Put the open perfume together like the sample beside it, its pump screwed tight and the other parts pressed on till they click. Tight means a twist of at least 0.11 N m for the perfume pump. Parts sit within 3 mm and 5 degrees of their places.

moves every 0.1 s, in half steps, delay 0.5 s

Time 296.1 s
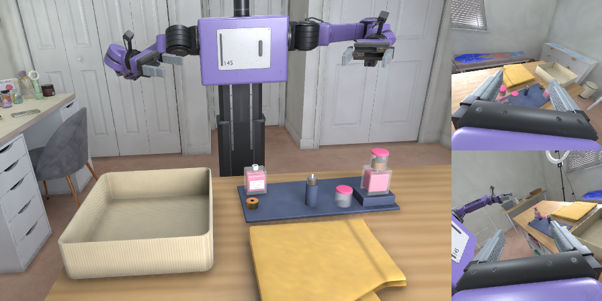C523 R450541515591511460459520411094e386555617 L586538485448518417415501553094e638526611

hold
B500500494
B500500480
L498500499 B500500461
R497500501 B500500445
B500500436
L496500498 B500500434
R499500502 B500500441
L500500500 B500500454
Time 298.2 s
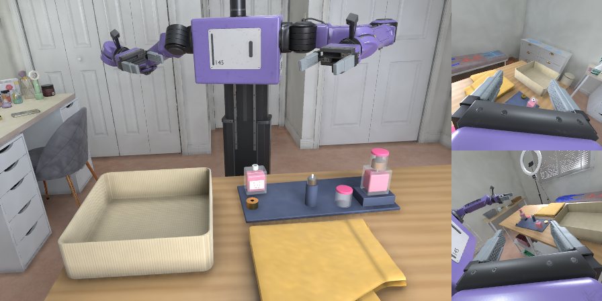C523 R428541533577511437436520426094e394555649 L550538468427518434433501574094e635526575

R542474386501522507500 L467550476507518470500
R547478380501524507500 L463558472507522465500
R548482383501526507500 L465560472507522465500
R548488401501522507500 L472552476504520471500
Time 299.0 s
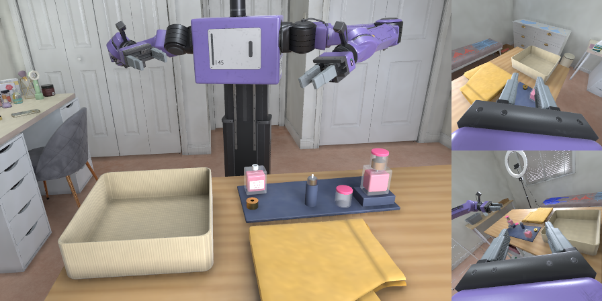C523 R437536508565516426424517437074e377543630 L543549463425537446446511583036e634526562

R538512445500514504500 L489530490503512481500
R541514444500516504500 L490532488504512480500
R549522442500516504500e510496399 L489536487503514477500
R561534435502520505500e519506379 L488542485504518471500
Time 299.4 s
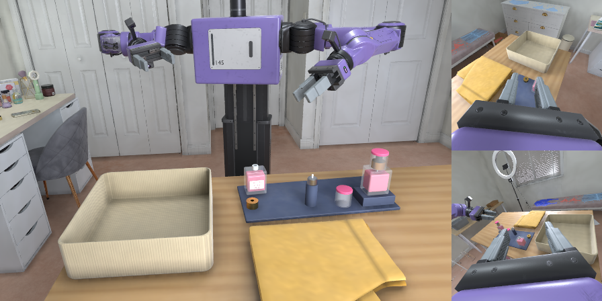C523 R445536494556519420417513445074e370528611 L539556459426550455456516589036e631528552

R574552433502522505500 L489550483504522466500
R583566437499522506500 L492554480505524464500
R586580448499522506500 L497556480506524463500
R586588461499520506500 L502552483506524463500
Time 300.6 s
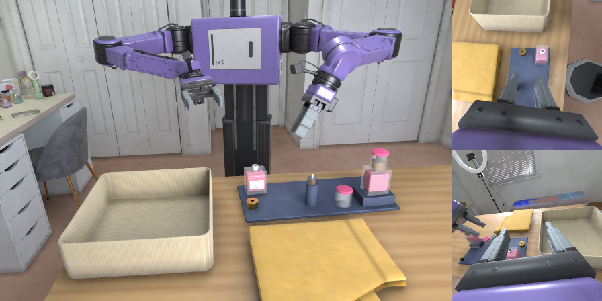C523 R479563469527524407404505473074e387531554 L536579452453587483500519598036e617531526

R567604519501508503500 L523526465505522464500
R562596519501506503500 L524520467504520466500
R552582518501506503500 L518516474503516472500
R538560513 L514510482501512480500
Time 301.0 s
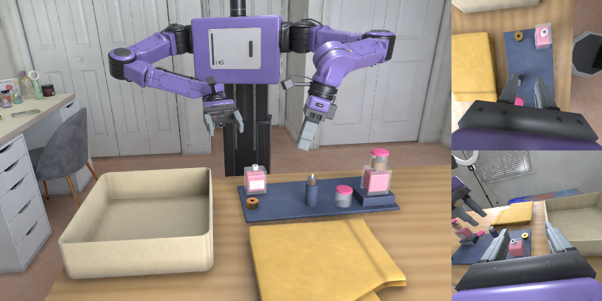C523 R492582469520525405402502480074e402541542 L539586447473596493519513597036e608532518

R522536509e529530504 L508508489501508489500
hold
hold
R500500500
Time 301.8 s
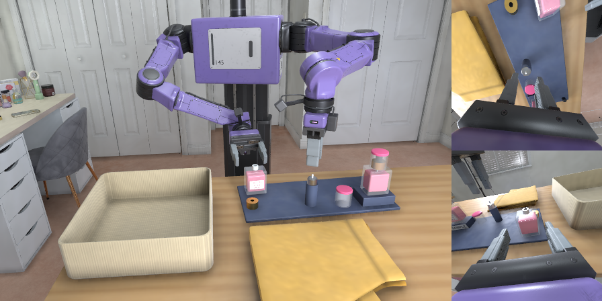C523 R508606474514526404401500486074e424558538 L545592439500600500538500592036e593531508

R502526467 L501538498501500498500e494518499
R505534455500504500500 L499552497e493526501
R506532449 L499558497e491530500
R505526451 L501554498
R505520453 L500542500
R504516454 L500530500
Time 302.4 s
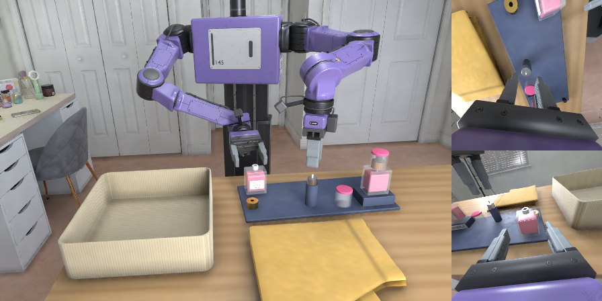C523 R508607473514526404401500486074e425559538 L545593439500600500538500593036e593531508

R504512462 L499516502
R502508470 L500508500
R502506483
hold
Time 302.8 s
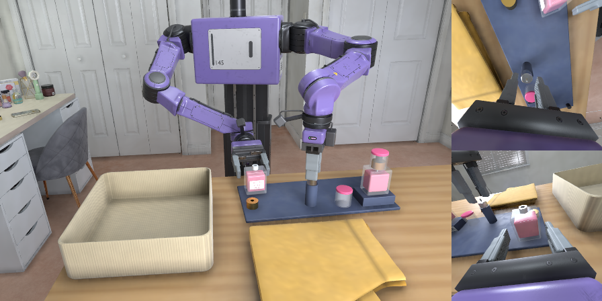C523 R509613464512526404401500488074e430562538 L545602439500600501538499593036e591536508

hold
hold
hold
hold
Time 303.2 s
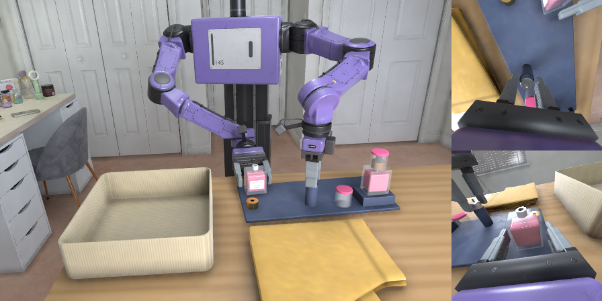C523 R510615457512526404401500487074e434563538 L545606439500600500538499592036e590537508

R500498500500500500460 L500498500500498500464
R500498500500500500460
R500498500500500500460
R500500500500500500490
R500500500500500500490 L500494500
R500500500500500500490 L500482500
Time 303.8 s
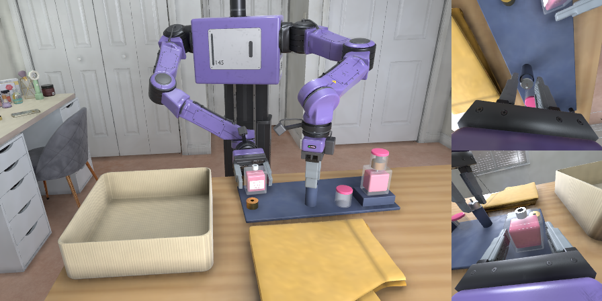C523 R510616456512526404401500487074e434563538 L545606439500600500538500592036e590537508

L500462500
L499440502
L499426502e510476503
L499420502
L493424505
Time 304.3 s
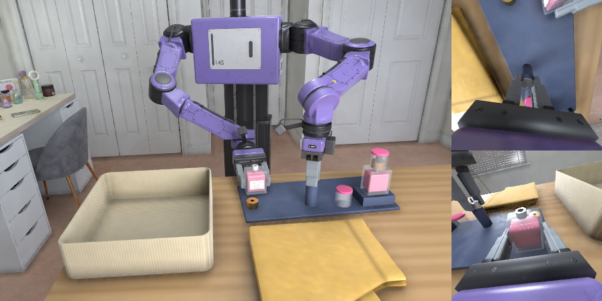C523 R510616456512526404401500487062e434563538 L545606439500600500537500593024e590537508

L477436513
L449454528
L420472544e482486491
L399488555e473492488
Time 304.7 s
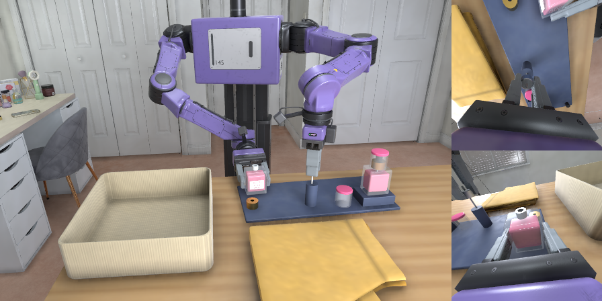C523 R510616456512526404401500487062e434563538 L545597439500600500537500593024e592533508

L387496560e465496489
L387502560e456498484
L392504559e454498485
L411504548
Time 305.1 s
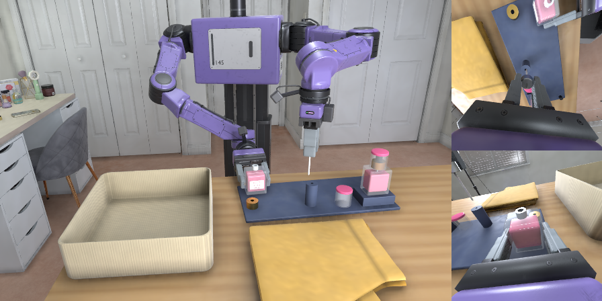C523 R510616456512526404401500487062e434563538 L541585441500600500537500593024e592528508

L436504536
L464502522
L484502510
hold
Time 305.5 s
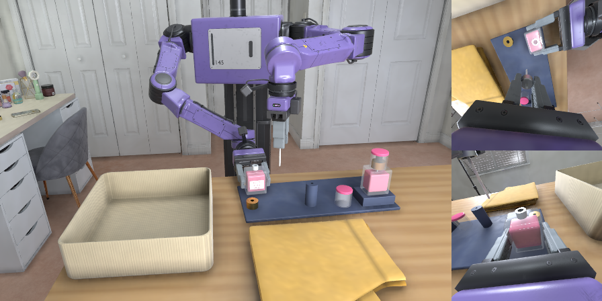C523 R510616456512526404401500487062e434563538 L523584451501600500537500593024e586527506

hold
hold
L502508501
L503518499
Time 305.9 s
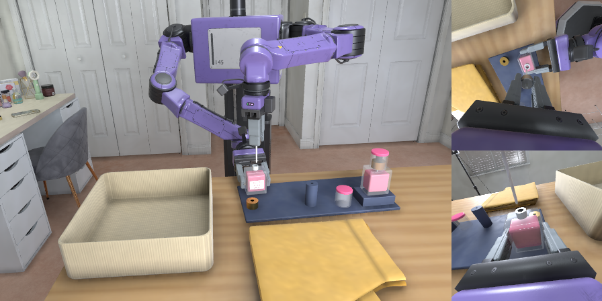C523 R510616456512526404401500487062e435563538 L510585458501600500537499593024e580526504

L503538499
L503554499e500528500
L502566501e501540503
L500566500
L500554500
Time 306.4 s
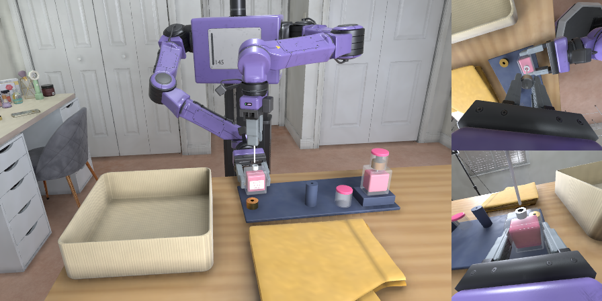C523 R510616456512526404401500487062e435563538 L509585458500600500537500593024e580526504

L500542500
L500528500
L500520500498508499500
L500514500500546500500e501518503
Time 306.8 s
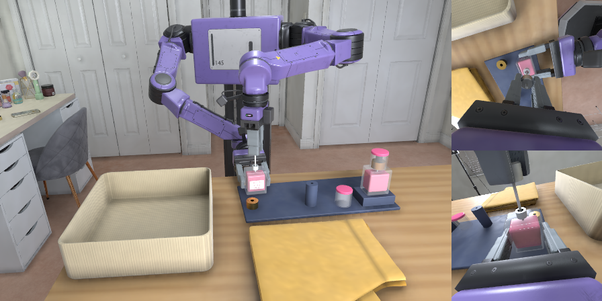C523 R510616456512526404401500487062e434563538 L510593458500600501537499593024e580531504

L500506500500590500500e501522503
L500504500500622500500
L502504501500634500500e503524504
L502504501500636500500
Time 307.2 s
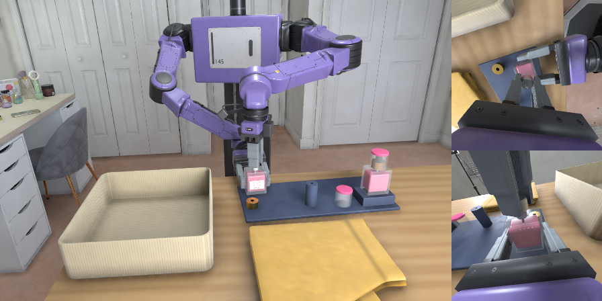C523 R510616456512526404401500487062e435562538 L510601458500600500537499593024e579535504

L502504501500636500500e501524503
L502504501500636500500
L502504501500638500500e502526505
L502504501501638498500
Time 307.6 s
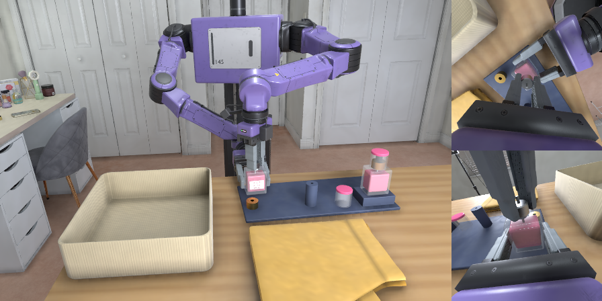C523 R510616456512526404401500487062e435563538 L510603458500600500572500570024e579537504

L502504501501638498500e497524505
L502504501501636498500
L504504500501636498500e498520504
L504504500501636498500e497524505
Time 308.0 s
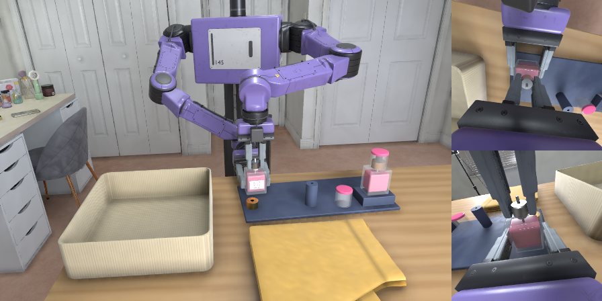C523 R510616456512526404401500488062e435563538 L510603458500600500600500496024e579541505

L504504500501638498500
L503504499501638498500e497520505
L503504499501638498500
L503504499501636498500e495518504
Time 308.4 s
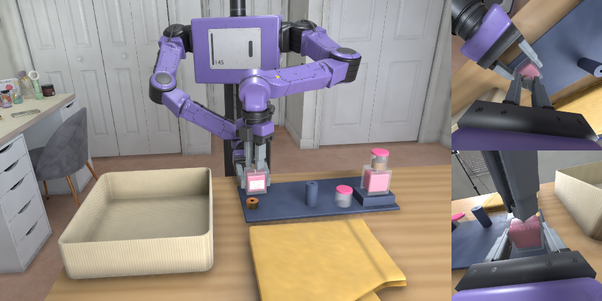C523 R510616456512526404401500487062e435563538 L509603458500600500565500424024e579544506

L504504497500636500500e497518505
L504504497500636500500e496522507
L504504497500636500500
L504504497498636499500e495518504
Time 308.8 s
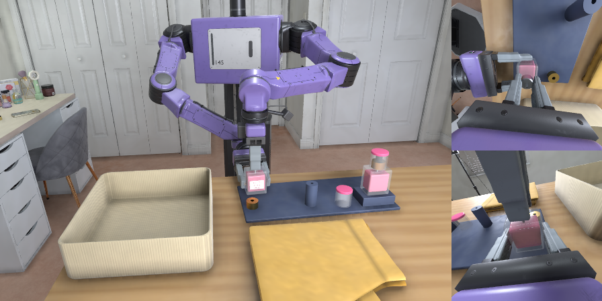C523 R510616456512526404401500487062e435563538 L509603458500600500488500401024e578547506

L504504497498638499500e495518504
L504504497498638499500e495522506
L502504496498638499500
L502504496500636500500e493518505
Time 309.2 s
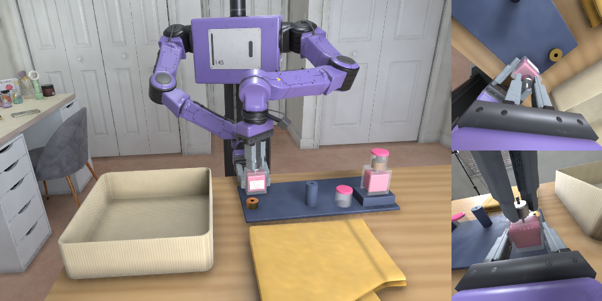C523 R510616456512526404401500487062e434563538 L510603458500600500419500441024e578550507

L501504498500636500500
L501504498500636500500e492520507
L501504498498630499500
L501504498498592499500
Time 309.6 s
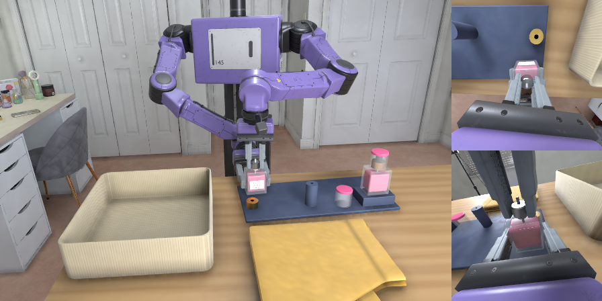C523 R510616456512526404401500487062e434563538 L510603458500600500402500519024e577553508

hold
L501504498500514500500
hold
hold
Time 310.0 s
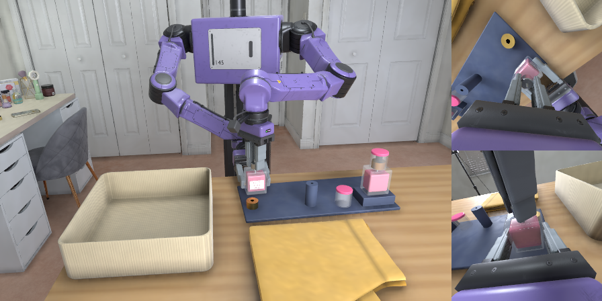C523 R510616456512526404401500487062e434563538 L510603458500600500447500585024e576555509

L500500500
hold
hold
hold
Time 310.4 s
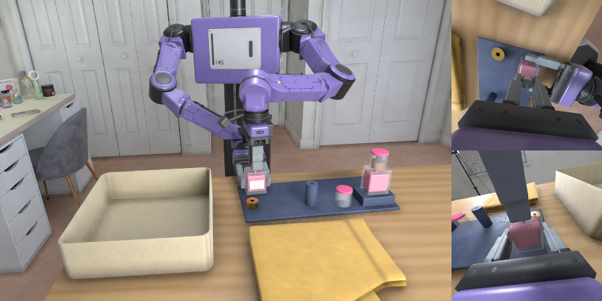C523 R510616456512526404401500487062e435563538 L510603458500600500484500599024e576556509

L500502500500456500510
L501504498500410500500e502492496
L501502498500374500500
L500500500500366500500e503488495
L500498500498366499500
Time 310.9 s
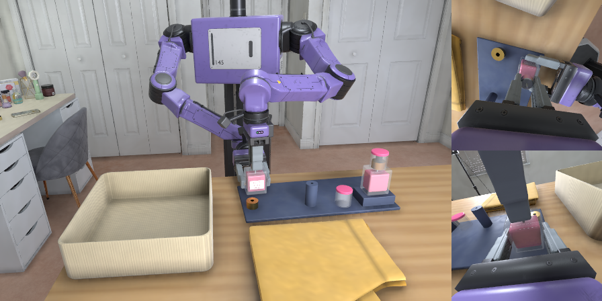C523 R510616456512526404401500487062e434563538 L510603458500600500484500599024e576556509

L497500501500366500500e502488496
L498498499500366500500
L500500500500364500500e502488496
L500500500500364500500
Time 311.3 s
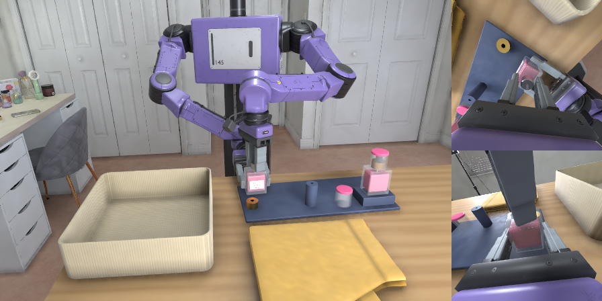C523 R510616456512526404401500487062e434563538 L510604458500600500446500584034e577555509

L500500500500366500500e502490496
L500498500500366500500
L500498500500366500500e502488496
L500498500500364500500
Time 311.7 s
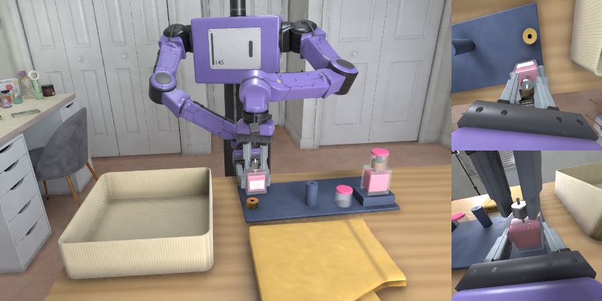C523 R510616456512526404401500487062e435563538 L510603458500600500402500518034e577552508

L499500502500366500500e502486496
L500500500500366500500
L500500500500366500500e504486497
L500498500500364500500
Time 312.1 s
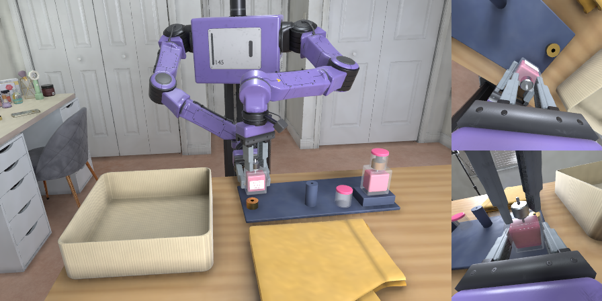C523 R510616456512526404401500487062e435563538 L510604458500600500419500441034e578550507

L499500502500364500500e500484496
L500500500500366500500
L502500501500366500500e500484496
L501498498500366500500
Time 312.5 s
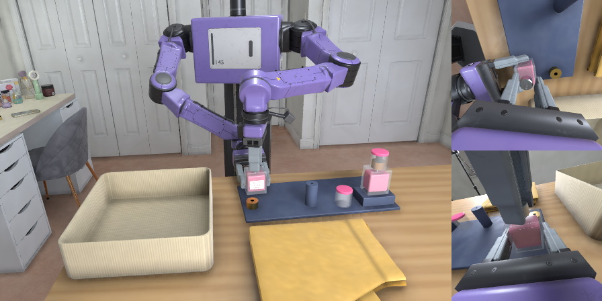C523 R510616456512526404401500487062e435563538 L510603458500600500488500401034e579547506

L500500500500364500500e499488497
L500498500500364500500
L499500502500366500500e501484498
L500498500500366500500
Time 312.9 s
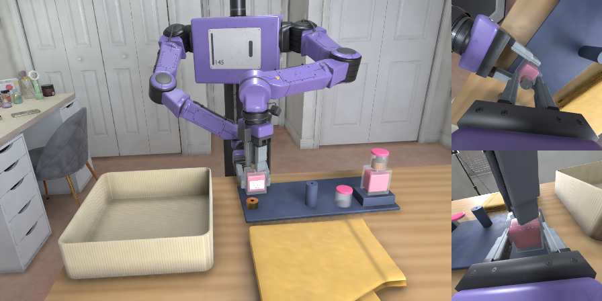C523 R510616456512526404401500487062e435563538 L510603458500600500564500423034e579543505

L500500500500366500500e499482497
L500498500500364500500
L499500502500372500500e499484497
L500498500500410500500
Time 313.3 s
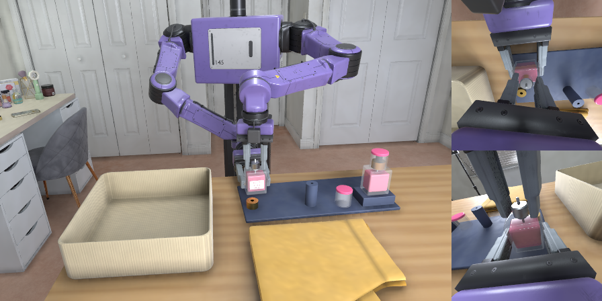C523 R510616456512526404401500487062e435563538 L510603458501600500600499495034e579540505

hold
hold
L499500502500498500500
hold
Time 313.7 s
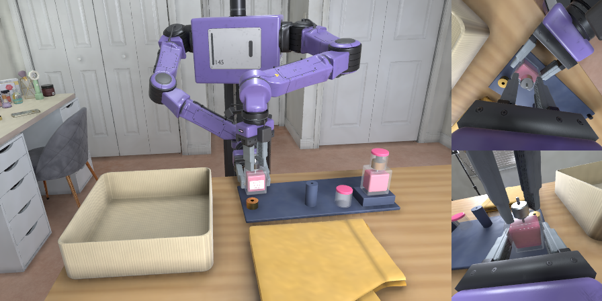C523 R510616456512526404401500487062e435563538 L510603458501600500573499569034e579536504

hold
L500500500500546500466e501512503
L500500500500592500500
L500502500500628500500e503522504
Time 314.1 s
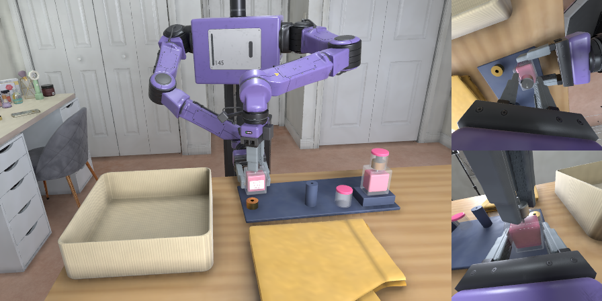C523 R510616456512526404401500487062e434563538 L510603458500600501540499592034e578534504

L500502500500634500500
L501502498500636500500e503524504
L501502498500636500500
L503502499500636500500e502526505
L503502499500636500500
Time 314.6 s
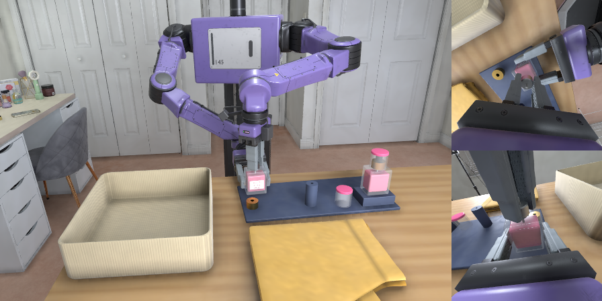C523 R510616456512526404401500487062e435562538 L510603458500600500559499580024e578536504

L502502501500636500500e500524504
L503502499500636500500
L503502499501636498500e498520504
L503502499501636498500e498518504
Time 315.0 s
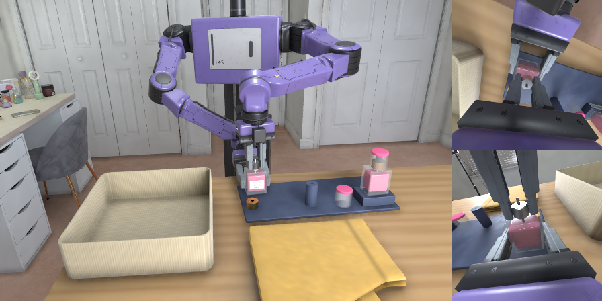C523 R510616456512526404401500487062e434563538 L510603458500600500599500512024e579539505

L503502499501636498500e495522504
L503502499501636498500
L503502499500636500500e495522504
L503502499500636500500
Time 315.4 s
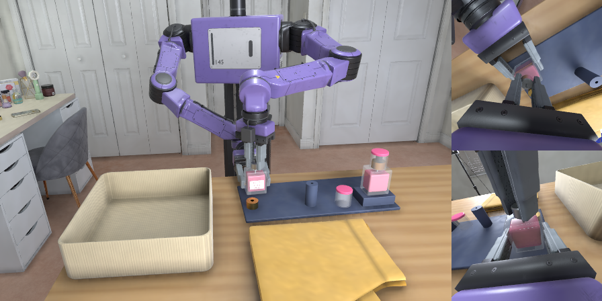C523 R510616456512526404401500487062e435563538 L510603458500600500576500435024e579543505

L503502499501636498500e495520504
L503502499501636498500
L501502498501636498500e495520506
L501502498500636500500
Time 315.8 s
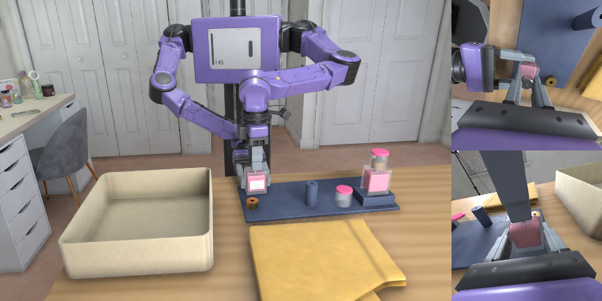C523 R510616456512526404401500487062e435563538 L510603458500600500504500400024e579546506

L501502498500636500500e495520506
L501502498500636500500e495520506
L501502498500636500500
L501502498498636499500e495516504
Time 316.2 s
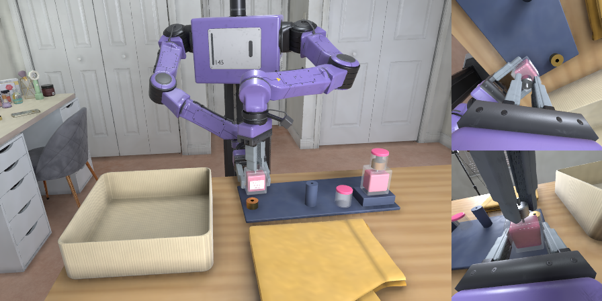C523 R510616456512526404401500487062e435563538 L510603458500600500430500429024e578549507

L501500498498636499500e495518506
L501500498498636499500
L501500498501636498500e493516505
L501500498501628498500
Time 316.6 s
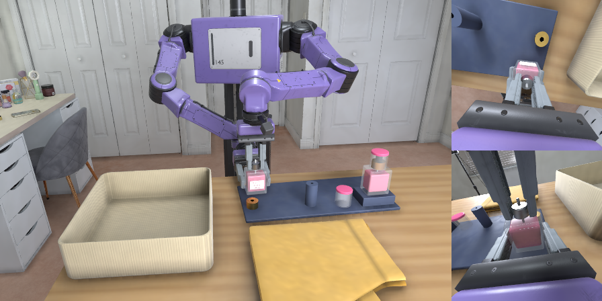C523 R510616456512526404401500487062e435563538 L510603458500600500400500503024e577552508

L500500500500590500500
L500500500500546500500
L500500500498514499500
hold
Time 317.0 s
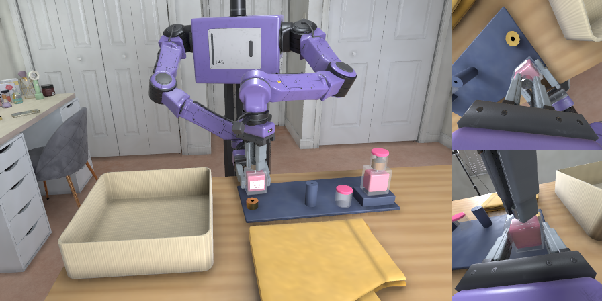C523 R510616456512526404401500487062e435563538 L510603458500600500434500575024e577555509

hold
L500500500500454500510e500500500
L500500500500408500500
L500500500500372500500e504490497
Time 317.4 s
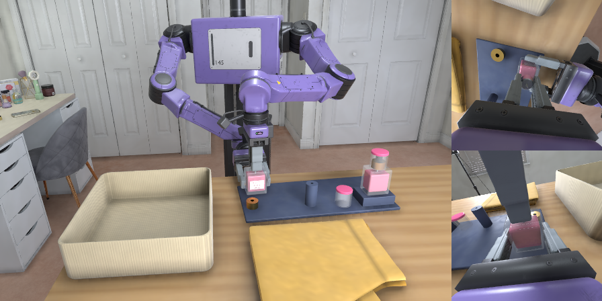C523 R510616456512526404401500487062e434563538 L510603458500600500488500599024e576556509

L500500500498366499500
L500500500498364499500e504490497
L500500500498364499500
L500498500500364500500e504490497
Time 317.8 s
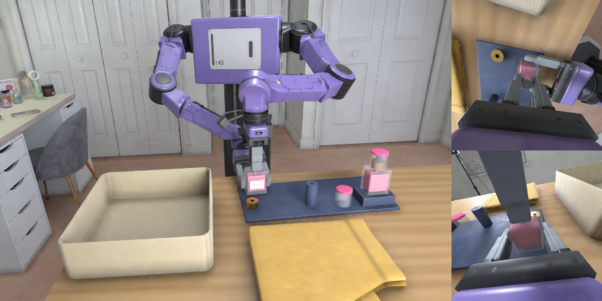C523 R510616456512526404401500487062e434563538 L510603458500600500484500599034e576556509

L500498500500364500500
L499500502500364500500e505484496
L500500500500364500500e505484496
L500500500500364500500
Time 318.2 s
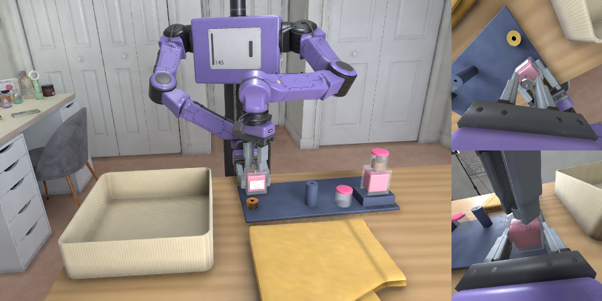C523 R510616456512526404401500487062e434563538 L510604458500600500419500559034e577554508

L500500500500364500500e503484495
L500500500500364500500
L499500502500364500500e502488496
L498498499498364499500
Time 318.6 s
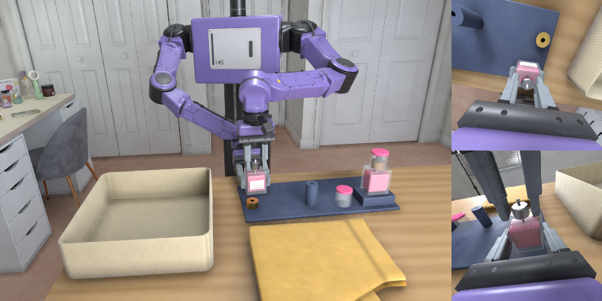C523 R510616456512526404401500487062e435563538 L510603458500600500402500480034e578551507

L499500502500364500500e500486496
L500498500500364500500
L500500500500364500500e502484496
L500498500500364500500e500484496
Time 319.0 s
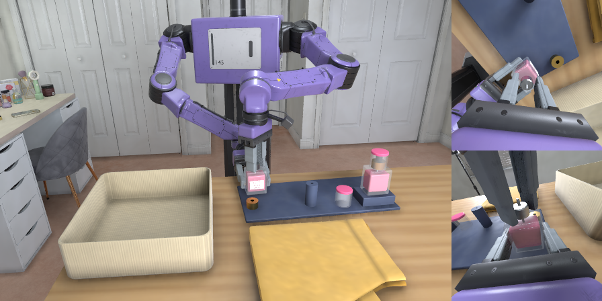C523 R510616456512526404401500487062e434563538 L510604458500600500448500415034e578548507

L500500500500364500500
L500498500500364500500e501486498
L500500500500364500500
L500500500500364500500e501486498
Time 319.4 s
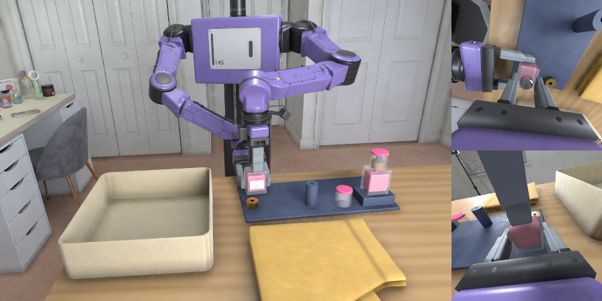C523 R510616456512526404401500487062e434563538 L510604458500600500527500404034e579545506

L500500500498364499500
L500500500500364500500e500480496
L500498500500364500500e499482497
L500500500500364500500
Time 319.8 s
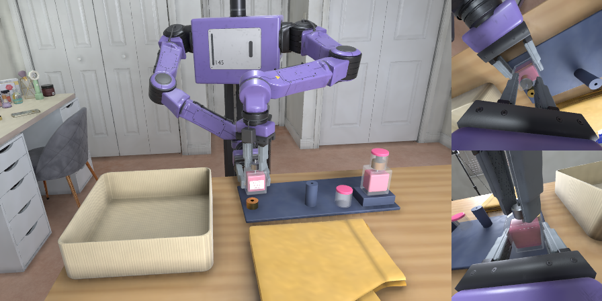C523 R510616456512526404401500487062e434563538 L510603458500600500589500454034e579542505

L500500500500372500500e497480496
L499502502498410499500
hold
L500498500
